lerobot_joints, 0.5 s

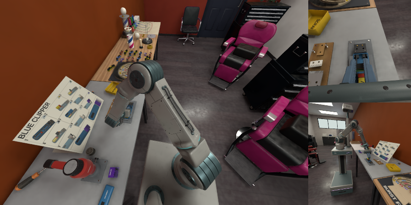R joints -46 49 30 115 77 -64 149, 386 437 70, 77 4 -64, 5 -100 -1, 15. Torso joints 547. Base. Camera -4 162 729, 58 9 -81, 16 -99 0
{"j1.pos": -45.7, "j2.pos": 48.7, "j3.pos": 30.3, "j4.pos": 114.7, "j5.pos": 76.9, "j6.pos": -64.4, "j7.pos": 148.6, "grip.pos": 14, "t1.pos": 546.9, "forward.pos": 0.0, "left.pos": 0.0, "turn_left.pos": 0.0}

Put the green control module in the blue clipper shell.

{"j1.pos": -45.7, "j2.pos": 49.8, "j3.pos": 29.7, "j4.pos": 114.6, "j5.pos": 75.9, "j6.pos": -64.5, "j7.pos": 149.7, "grip.pos": 1, "t1.pos": 546.9, "forward.pos": 0.1, "left.pos": 0.0, "turn_left.pos": 0.0}
